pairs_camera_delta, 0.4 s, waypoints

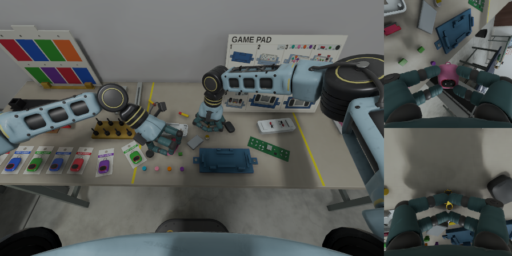R 63 4 656, -5 68 73, 95 25 -17, 0, tips 19 -7 108, 19 7 109, -19 6 109, -19 -6 108. L -49 68 491, 64 64 42, 64 -14 -76, 22, tips 18 19 107, 19 -19 107, -19 -17 106, -19 17 106. Base. Head 0 56. Camera 1323, 0 -56 -83

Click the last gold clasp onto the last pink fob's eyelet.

R: position x=+0 y=+0 z=+0 rotation rx=-0.3 ry=-0.1 rz=-0.2 grip=+1 thumb thumb_x=+0 thumb_y=+2 thumb_z=-1 index index_x=+0 index_y=-4 index_z=-2 middle middle_x=+0 middle_y=-3 middle_z=-2 ring ring_x=+0 ring_y=+3 ring_z=-2 | L: position x=+0 y=+0 z=+0 rotation rx=-0.2 ry=+0.0 rz=+0.0 grip=-15 thumb thumb_x=+0 thumb_y=-11 thumb_z=-8 index index_x=+0 index_y=+17 index_z=-14 middle middle_x=+0 middle_y=+15 middle_z=-12 ring ring_x=+0 ring_y=-15 ring_z=-12 | head pan=-0.1 tilt=-0.1
